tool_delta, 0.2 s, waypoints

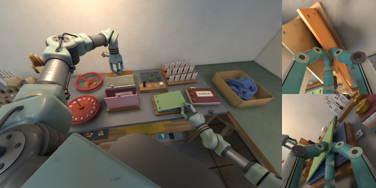R 280 567 406, -34 0 94, 5 100 1, 0, tips 0 -9 146, 5 4 146, -5 5 144. L -166 482 637, 0 100 0, -16 0 99, 0, tips 0 9 146, 6 -4 145, -4 -4 146. Base. Head 28 48. Camera 623, 0 75 66, 100 0 0

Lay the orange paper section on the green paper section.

R502501499493501500500t500499500i501500500m499500500 L500500488500500500536t500472480i469519471m530520469 B500500500 E500500
